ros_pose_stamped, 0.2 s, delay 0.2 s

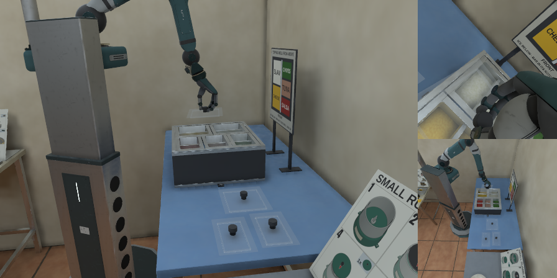R 299 -368 1028, -14 23 -96, 49 -83 -27, 17, tips 15 31 124, 24 63 125, 6 63 125. Base. Camera -1024 -886 1326, 89 34 -30, 35 -94 -4
pose: {position: {x: 0.2986, y: -0.3682, z: 1.0275}, orientation: {x: -0.955, y: -0.264, z: 0.036, w: 0.131}}
gripper: {position: 0.0168}
thumb: {thumb_x: 0.0153, thumb_y: 0.0310, thumb_z: 0.1243}
index: {index_x: 0.0243, index_y: 0.0627, index_z: 0.1254}
middle: {middle_x: 0.0056, middle_y: 0.0629, middle_z: 0.1249}
base: {forward: 0.0000, left: 0.0000, turn_left: 0.000}

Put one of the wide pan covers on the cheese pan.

pose: {position: {x: 0.2994, y: -0.3688, z: 1.0275}, orientation: {x: -0.955, y: -0.263, z: 0.036, w: 0.132}}
gripper: {position: 0.0021}
thumb: {thumb_x: 0.0176, thumb_y: 0.0456, thumb_z: 0.1202}
index: {index_x: 0.0229, index_y: 0.0551, index_z: 0.1232}
middle: {middle_x: 0.0059, middle_y: 0.0564, middle_z: 0.1225}
base: {forward: -0.0792, left: -0.0038, turn_left: 0.098}
